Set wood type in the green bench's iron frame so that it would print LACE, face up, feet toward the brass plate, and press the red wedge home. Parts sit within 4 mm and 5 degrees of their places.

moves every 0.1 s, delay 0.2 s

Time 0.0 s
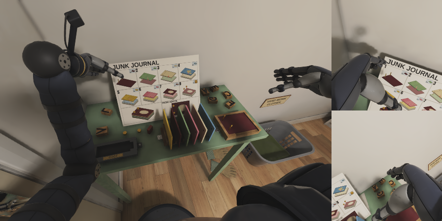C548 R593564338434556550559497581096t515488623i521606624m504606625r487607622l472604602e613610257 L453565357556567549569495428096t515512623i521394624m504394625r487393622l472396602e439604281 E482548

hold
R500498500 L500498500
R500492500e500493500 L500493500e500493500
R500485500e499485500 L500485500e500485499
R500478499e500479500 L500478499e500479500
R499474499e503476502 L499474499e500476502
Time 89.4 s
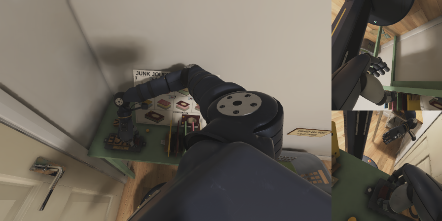C554 R465655314520598499489502401024t515519624i515571625m507545564r490542557l478541552e528585351 L470674229529495596451414510050t515486624i521421625m504421625r488420622l473418609e492608140 E451554

R501494514i500501500m500500506l500500504
R501498515499499500500m500500505r500500504l500500503
R501502511m500499504r500500502l500500502
R501506507r500500502
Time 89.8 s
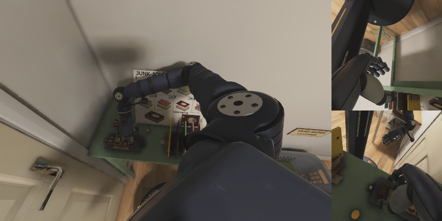C554 R465652319521598498490500401025t515519624i515574625m507544572r490541564l478540557e529584352 L469674229529495596451414510050t515486624i521421625m504421625r488420622l473418609e492608140 E451554

R501508503
R500508501l501500501
R500509500
R501512500i500501501
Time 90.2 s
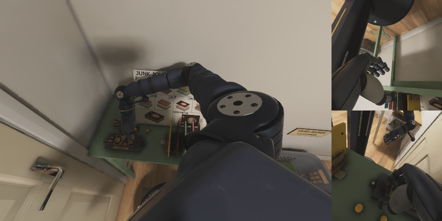C554 R465654321520598497490499400024t515519624i515573625m507543574r490541565l478540559e528584351 L469675229529495596451414510050t515486624i521421625m504421625r488420622l473418609e492608140 E451554

R502514501i500503501l500499501
R502515502
R502516502i499505502
Ri498506502
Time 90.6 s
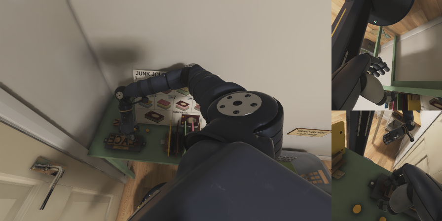C554 R464655321520598496490498400023t515519624i516571624m507543574r490541566l479539560e527585352 L469675229529495596451413510050t515486624i521421625m504421625r488420622l473418609e492609141 E451554

Ri498508503
hold
Ri497510503
Ri497511502
R503515503t500497500i497515501
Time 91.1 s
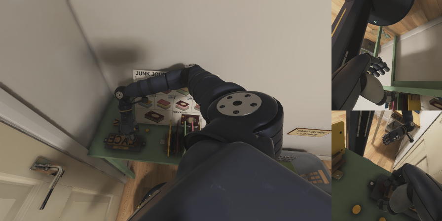C554 R464654321519598495490497400023t515519624i516570625m507543574r490541566l478539560e527585352 L469675229529495596451413510050t515486624i521421625m504421625r488420622l473418609e492609141 E451554

R503504502t500489500i497526500e501495503
R506489500i497528499
R512473492503499498500i498527498
R519461487503499499500i501500499
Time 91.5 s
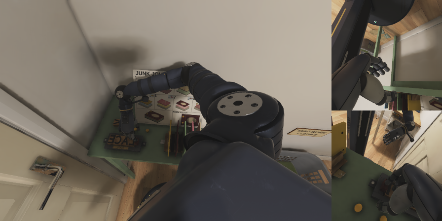C554 R466652320520598496490498400041t515511625i513591626m507543574r490541566l478539560e529583352 L470674229529495596451414510050t515486624i521421625m504421625r488420622l473418609e493608140 E451554

R526461483503500499500i502490501
R529466482502501499500i502488501
R526470484501502500500
R522474486499502500500
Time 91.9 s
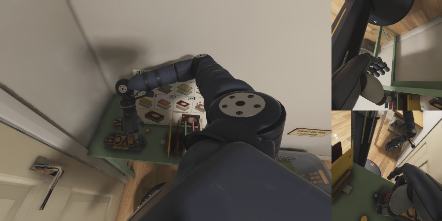C554 R476637315521598501491503400043t515508624i514588625m507543574r490541566l478539560e539576355 L469674229529495596451414510050t515486624i521421625m504421625r488420622l473418609e492608140 E451554

R517477488498500500500
R513481490497499500500
R507489494
hold
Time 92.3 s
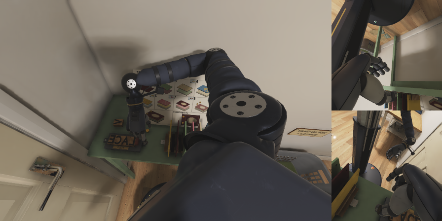C554 R484627309521598499490501401042t515508624i515586625m507543574r490541566l478539560e548571355 L469674229529495596451414510050t515486624i521421625m504421625r488420622l473418609e492608140 E451554

hold
hold
hold
hold
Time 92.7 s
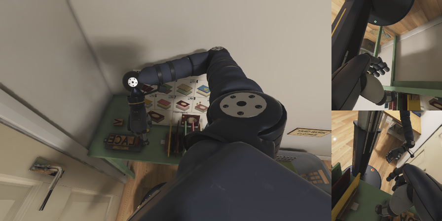C554 R484626308521598498490500401042t515508624i515586625m507543574r490541566l478539560e548571355 L470674229529495596451414510050t515486624i521421625m504421625r488420622l473418609e493608140 E451554

hold
hold
hold
hold
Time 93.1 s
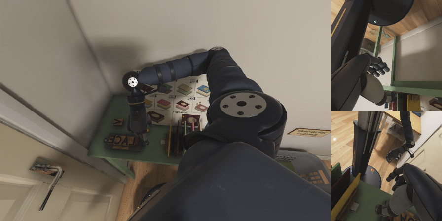C554 R484626308521598498490500401042t515508624i515586625m507543574r490541566l478539560e548571355 L469674229529495596451414510050t515486624i521421625m504421625r488420622l473418609e493608140 E451554

hold
hold
hold
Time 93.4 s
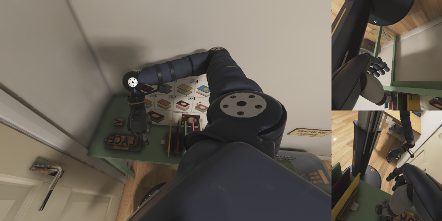C554 R484626308521598498490500401042t515508624i515586625m507543574r490541566l478539560e548571355 L469674229529495596451414510050t515486624i521421625m504421625r488420622l473418609e493608140 E451554

hold
hold
hold
hold
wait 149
done
